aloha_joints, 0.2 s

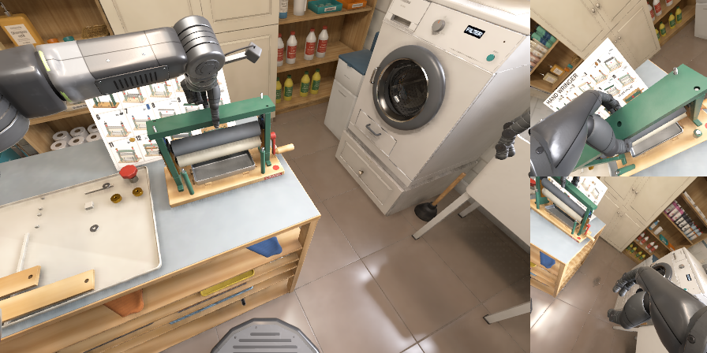R joints 101 99 -73 121 101 -78 4, 329 -407 1164, 0 0 -100, 94 35 0, 33, tips 15 23 125, 24 70 126, 6 71 126, -10 40 66, -21 39 60. L joints 100 27 -97 87 64 -83 82, 580 131 1070, -4 0 -100, -93 -36 4, 55, tips 15 -11 125, 23 -81 125, 7 -81 126, -10 -43 56, -22 -42 51. Torso joints 351. Base. Head 0 50. Camera 72 -2 1438, 64 0 -77, 0 -100 0
[1.740, 0.479, -1.693, 1.510, 1.109, -1.446, 1.429, 0.57, 0.015, -0.011, 0.125, 0.023, -0.081, 0.125, 0.007, -0.081, 0.126, -0.010, -0.043, 0.056, -0.022, -0.042, 0.051, 1.771, 1.733, -1.280, 2.110, 1.760, -1.354, 0.063, 0.34, 0.015, 0.023, 0.125, 0.024, 0.070, 0.126, 0.006, 0.071, 0.126, -0.010, 0.040, 0.066, -0.021, 0.039, 0.060, 0.351, 0.000, 0.000, 0.000, -0.001, 0.873]

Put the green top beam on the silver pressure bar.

[1.740, 0.480, -1.693, 1.513, 1.111, -1.448, 1.430, 0.63, 0.015, -0.007, 0.125, 0.023, -0.086, 0.125, 0.007, -0.086, 0.126, -0.010, -0.042, 0.058, -0.021, -0.041, 0.052, 1.771, 1.733, -1.279, 2.111, 1.760, -1.354, 0.063, 0.35, 0.015, 0.023, 0.125, 0.024, 0.070, 0.126, 0.006, 0.071, 0.126, -0.010, 0.040, 0.066, -0.021, 0.039, 0.059, 0.351, 0.000, 0.000, 0.000, 0.000, 0.873]
